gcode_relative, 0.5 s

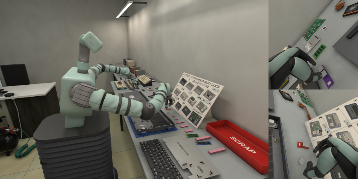R 645 2 47, 0 -1 -100, 81 58 0, 18, tips 13 18 90, 14 60 92, 5 36 63. L 543 599 43, 0 0 -100, -100 -1 0, 13, tips 13 -21 104, 13 -58 105, 5 -37 62. Base. Camera 172 -907 534, 22 92 -32, 97 -24 -3

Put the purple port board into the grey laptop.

T2 G91 G1 X2.3 Y0.1 Z-10.0 A0.0 B0.0 C0.0 S24.3
T2 M100 (thumb) -0.2 8.6 0.0
T2 M100 (index) 0.1 -7.7 0.1
